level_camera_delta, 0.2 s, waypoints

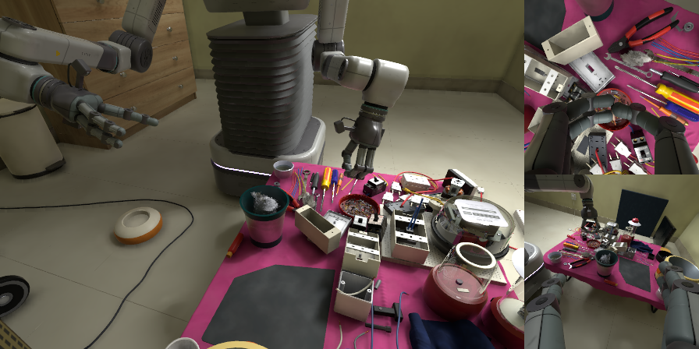R -257 200 489, 90 41 -11, -3 -21 -98, 126, tips 0 -75 146, 12 74 147, -12 74 147. L 207 379 562, -25 95 -19, -12 16 98, 0, tips 0 9 129, 12 -5 131, -12 -5 131. Camera 750, -2 55 84, 100 4 0

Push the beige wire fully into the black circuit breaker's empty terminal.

R500500500 L522529528500493503500t500497499i500503499m500503499
